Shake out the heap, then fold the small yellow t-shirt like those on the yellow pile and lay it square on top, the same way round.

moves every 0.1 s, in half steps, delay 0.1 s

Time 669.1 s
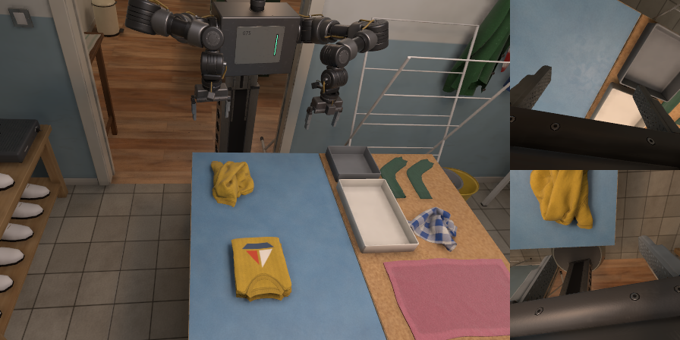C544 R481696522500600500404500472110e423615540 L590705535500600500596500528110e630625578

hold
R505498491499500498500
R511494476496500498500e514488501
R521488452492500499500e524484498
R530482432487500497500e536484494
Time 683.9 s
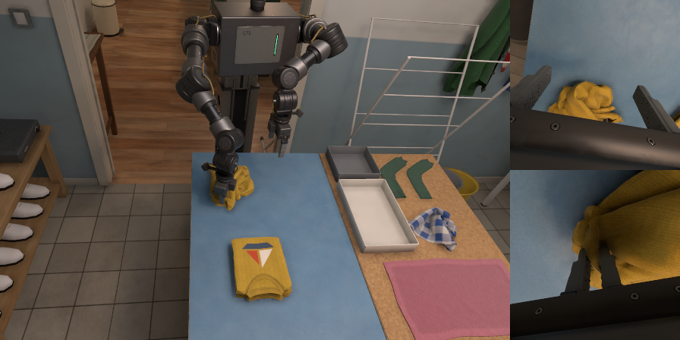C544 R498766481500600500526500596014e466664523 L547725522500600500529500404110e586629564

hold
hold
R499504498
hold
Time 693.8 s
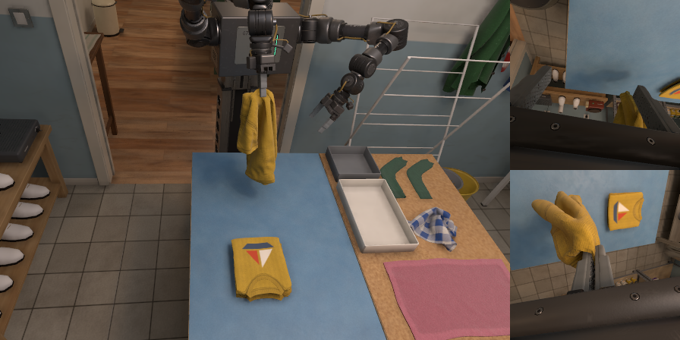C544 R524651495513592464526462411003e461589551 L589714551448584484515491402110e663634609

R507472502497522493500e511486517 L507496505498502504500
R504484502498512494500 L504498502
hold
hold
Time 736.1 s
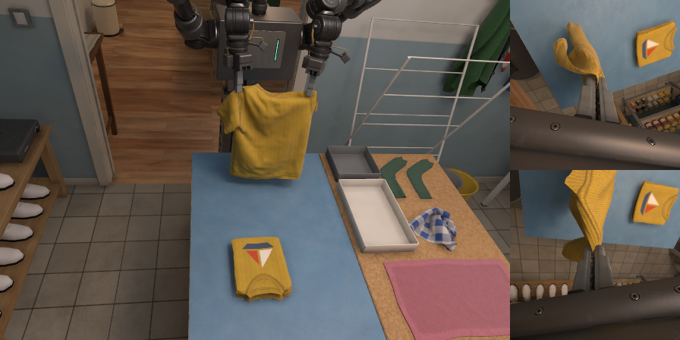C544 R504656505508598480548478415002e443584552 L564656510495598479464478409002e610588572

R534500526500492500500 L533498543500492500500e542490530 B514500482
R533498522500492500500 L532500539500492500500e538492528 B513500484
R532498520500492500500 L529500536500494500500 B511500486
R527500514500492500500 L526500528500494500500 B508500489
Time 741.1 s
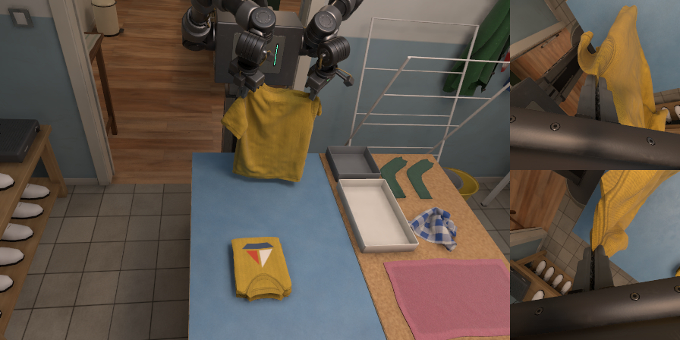C544 R508661509496594534578524442002e476588546 L570661516497594534437524426002e590586559

hold
hold
hold
hold
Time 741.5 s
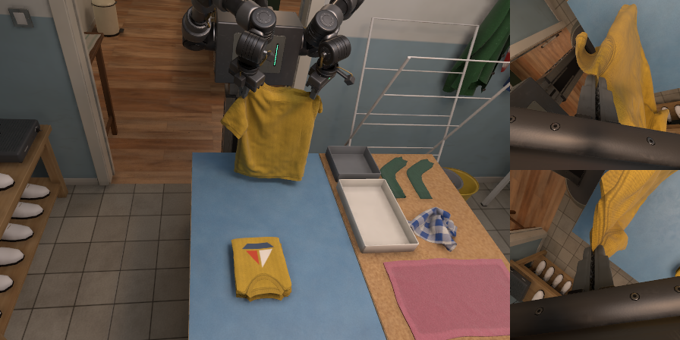C544 R508661509496594534578524442002e476588546 L570661517496594534437524426002e591585559

hold
hold
hold
hold
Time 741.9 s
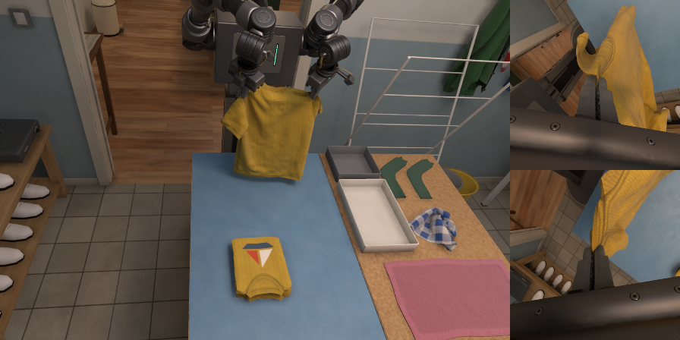C544 R508661509496594534578524442002e476588546 L570661517496594534437524426002e591585559

hold
hold
hold
hold
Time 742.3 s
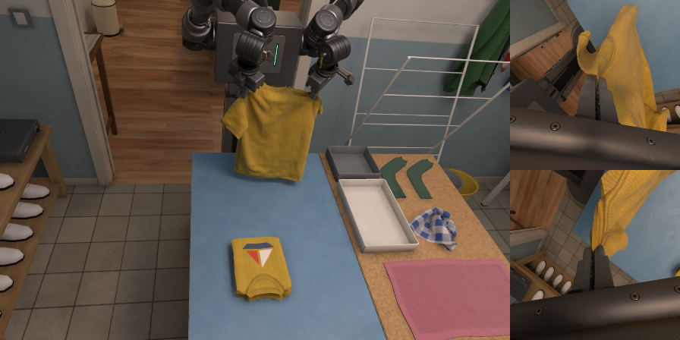C544 R508661509496594534578524442002e476588546 L570661517497594534437524426002e591585559

hold
hold
hold
hold
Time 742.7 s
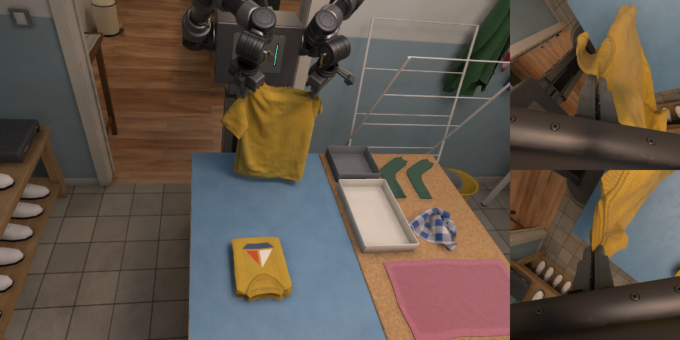C544 R508661509496594534578524442002e476588546 L570661517496594534437524426002e591585559

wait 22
R500498487494500499500 L500498487497500500500
R502496470489500499500 L502498470489500499500
R504496451480502498500 L502498449480500498500
R506496438475500497500 L504498435475500497500
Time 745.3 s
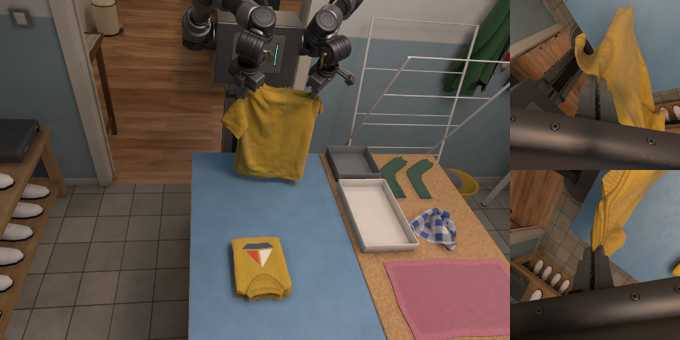C544 R508661507497595531578522441002e476588545 L570660514497595531437522426002e590586559

R507496430470500498500 L506498425472500497500
R508496427469500497500 L506498425471500496500
R506498428469500497500 L506498425471500496500
R506498428471500496500 L505498427471500496500e509518482
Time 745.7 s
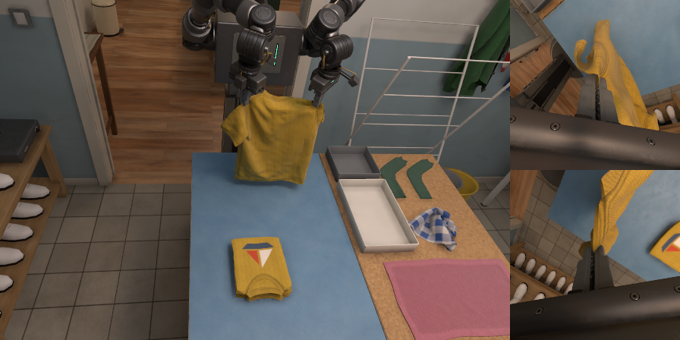C544 R510660494498599514578510438002e477589544 L571660501499599514437510423002e590587557

R506498428471500496500 L505500427472500497500
R508498427469502497500 L508500427472500497500
R509498428470500498500e496522480 L508500427472500497500e512520483
R507498430472500497500e498528476 L508500427472502497500e513522481
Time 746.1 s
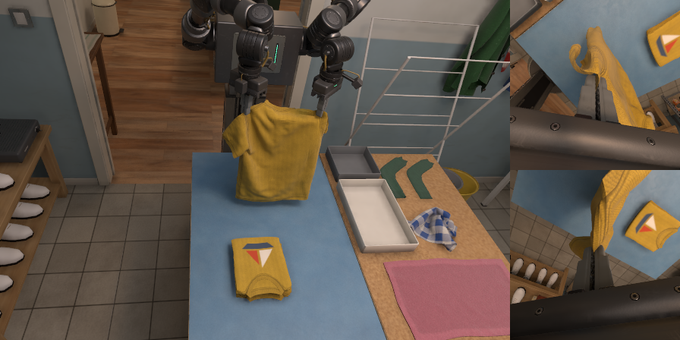C544 R511660480501600494578496437002e475591542 L572660487501600495437497422002e591591553

R507500430475500497500e498528478 L508502427472502497500
R506504428475500497500e500524482 L508504427475500497500
R507508430475500497500e499528477 L506506428475500497500e509528477
R507508430475500497500e498530476 L507508430475500497500e511532476
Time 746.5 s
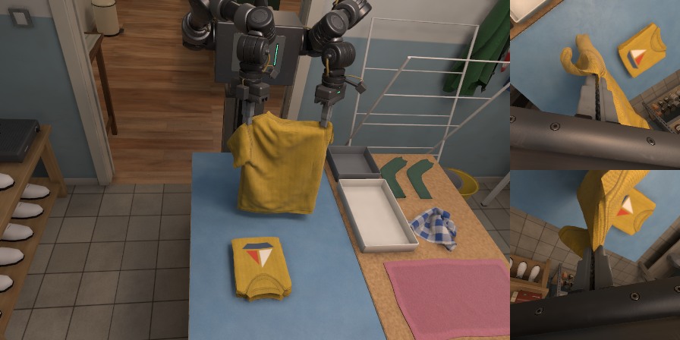C544 R512660466502597477577484439002e476597537 L574661472503597478437484424002e592595550

R509512428475500497500e498532476 L507512430475500497500e514538476
R509512428475500497500e500536474 L509514428475500497500e512536477
R509514428475500497500e498536476 L509516428475500497500e509536480
R506514431475500497500 L508514431475500497500
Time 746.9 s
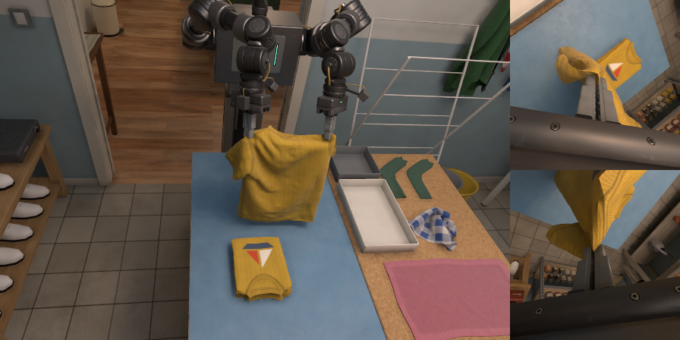C544 R514662452504592461577472443002e476603533 L575663459504592462436473428002e593602545

R505514442477500498500 L506512444477500498500
R504508458483500498500 L504508458483500498500
R502504477 L502504480
hold
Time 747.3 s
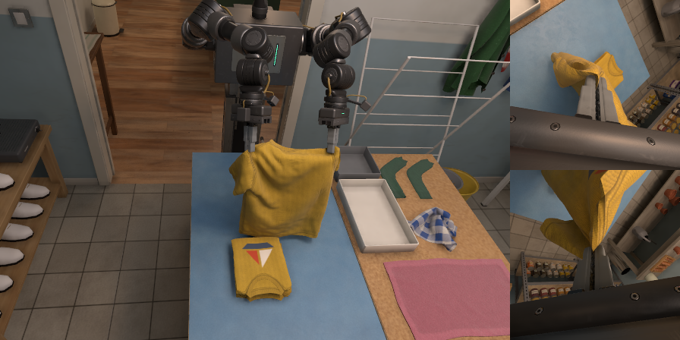C544 R515665440505586449576464447002e477608529 L576665447505586450436464432002e594607541

L500498500497500500500
hold
hold
hold
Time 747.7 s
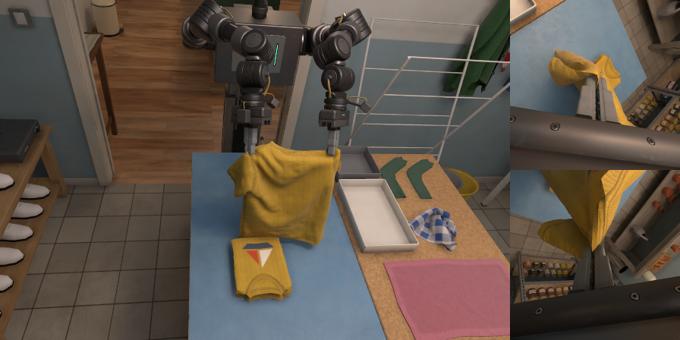C544 R515665439505585447576463447002e477609529 L577666446506585448436463433002e594608541

hold
hold
R501498504
R503496507
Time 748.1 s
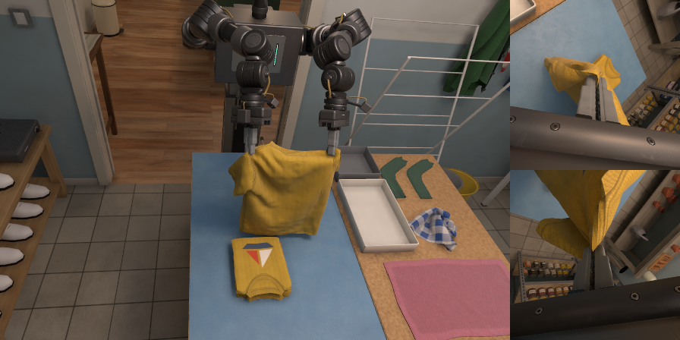C544 R515665439505585447576463447002e477609529 L577666446506585448436463433002e594608541

R505494509
hold
hold
hold
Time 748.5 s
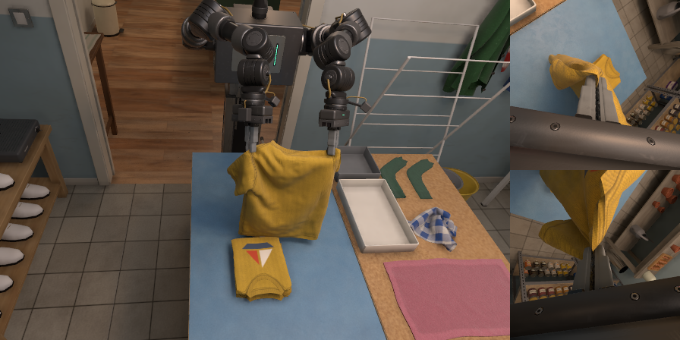C544 R516664441505585447576463447002e477608529 L577666446506585448436463433002e594608541

hold
hold
hold
hold
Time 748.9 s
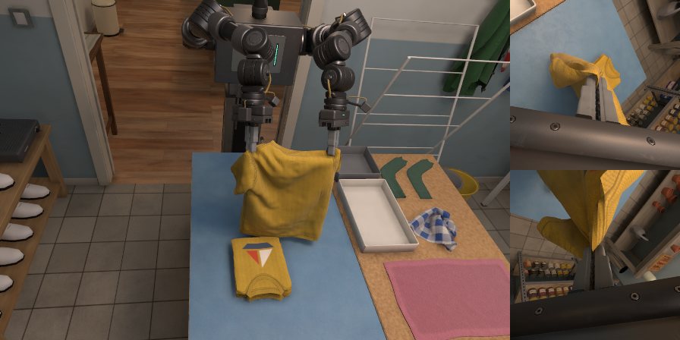C544 R516665440505585447576463447002e477608529 L576666446506585448436463433002e594608541

hold
hold
hold
hold
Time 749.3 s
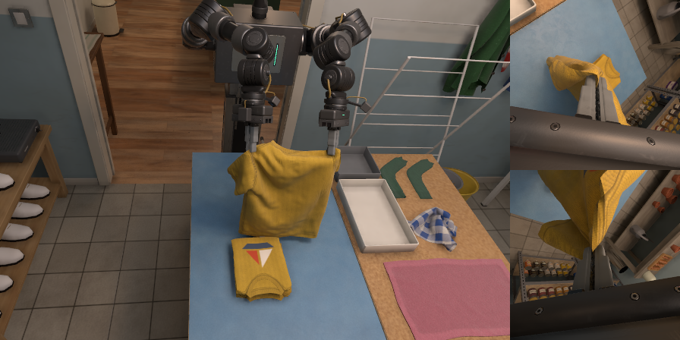C544 R516665441505585447576463447002e477608529 L577666446506585448436463433002e594608541

hold
hold
hold
hold
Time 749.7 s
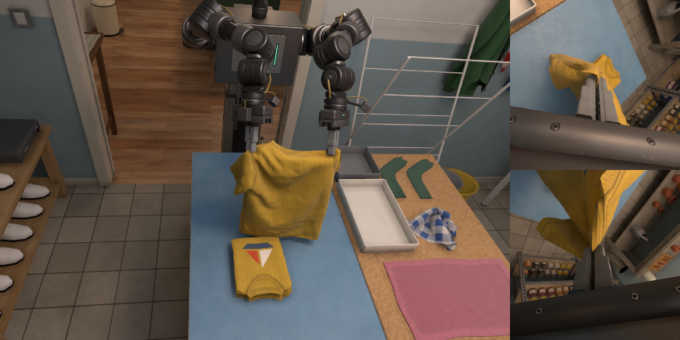C544 R516665441505585447576463447002e477608529 L577666446506585448436463433002e594608541

hold
hold
hold
hold
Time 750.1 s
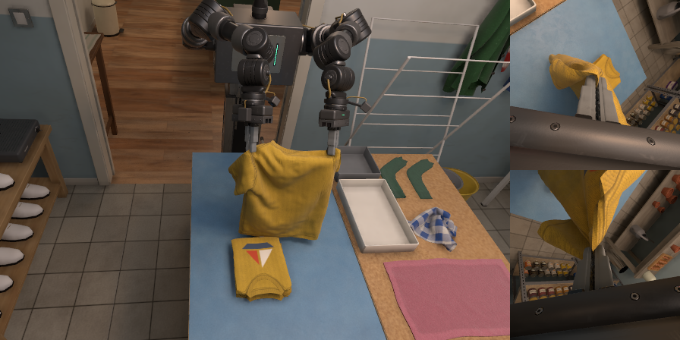C544 R516665441505585447576463447002e477608529 L577666446506585448436463433002e594608541

hold
hold
hold
hold
hold
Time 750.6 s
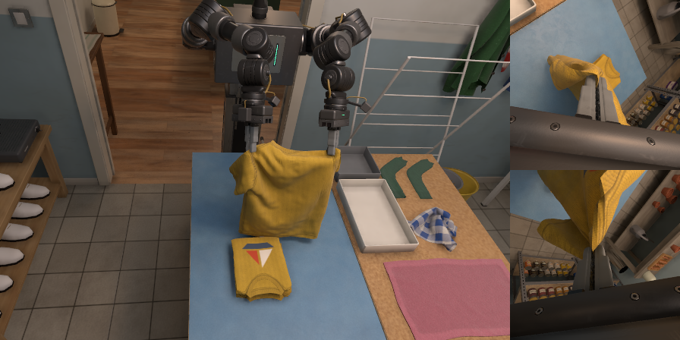C544 R516665441505585447576463447002e477608529 L577666446506585448436463433002e594608541

R499510508503500500500 L499508508503500500500
R497522515506500501500 L498518520507500502500
R496536527511500501500 L498530533511500501500
R494540533516500500500 L496534542515500503500
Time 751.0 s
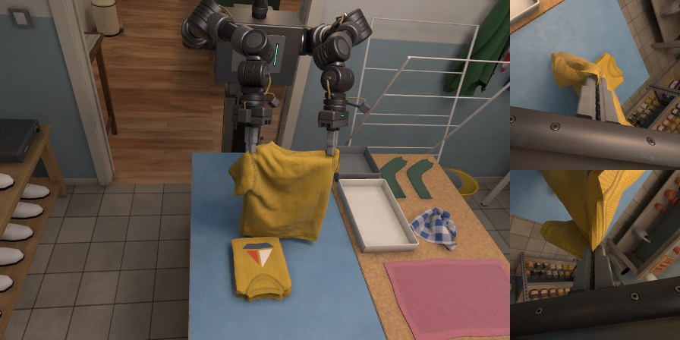C544 R515667442505586450577464446002e476608529 L576668448505587450436465432002e595608541

R494540546523498502500 L495534551523500502500
R493534555528498503500 L494532556527500504500
R494530559528500503500 L492530560528500503500
R494530559528500503500 L494532559528500503500
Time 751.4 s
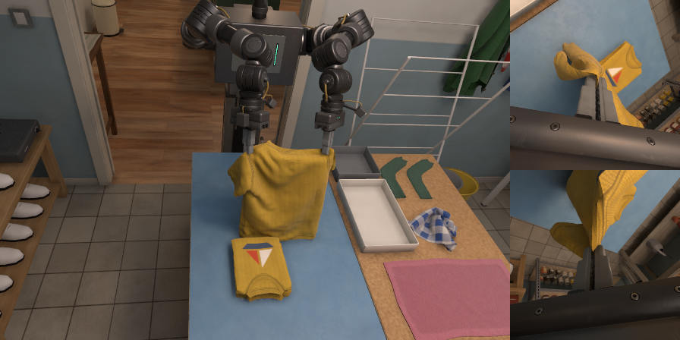C544 R514675451504593463577474442002e474609528 L575675458504593463437474427002e597608541

R495534558528500503500 L494534556528500503500
R493538555528500503500 L493538555528500503500
R493542552527500504500 L493540552528500503500
R494542549527500504500 L494542549527500501500
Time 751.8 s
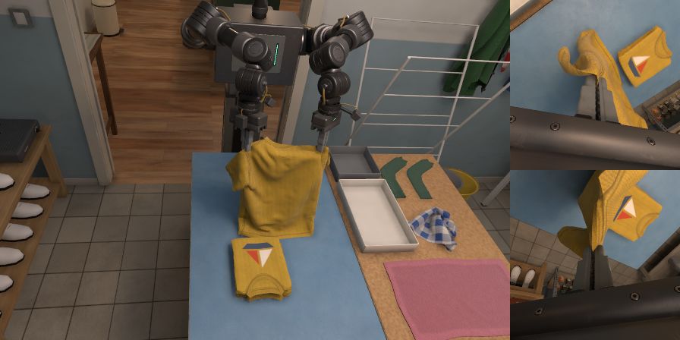C544 R513681462502598481578486439002e475610527 L574681469502598481437486424002e597609541

R494542549525500503500 L495540548525500503500
R495542548524500501500 L496542549525500503500
R495542548523500502500 L496542549523500502500
R495542548521500504500 L495542548521500501500
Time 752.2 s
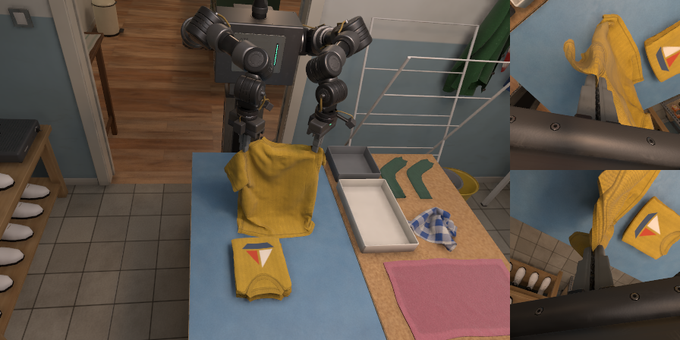C544 R512690471501600497578497437002e475614526 L573690478500600498437498422002e596613539

R494542546521500504500 L495542545520500502500e502514493
R495542545520500502500 L495542545521500504500
R495542545520500502500 L495542545521500504500
R495544545520500502500 L495542545520500502500
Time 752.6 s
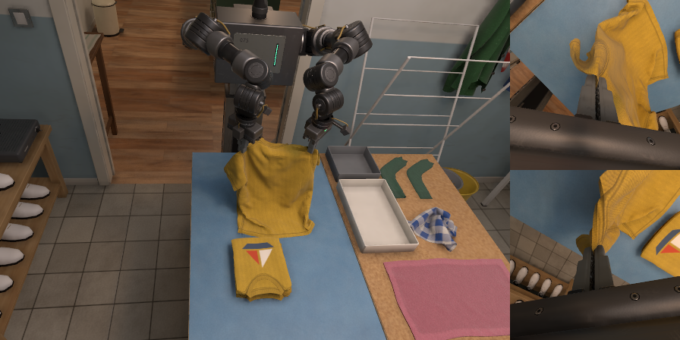C544 R511698480499599510578507438002e474618524 L572698487498599511437508423002e597616537

R494542543517500502500 L495544545517500502500
R496544542514500501500e485512491 L494542543513500500500
R496540542511500501500e481504495 L494542543510500500500
R496542542508500501500e477508493 L496542542508500501500
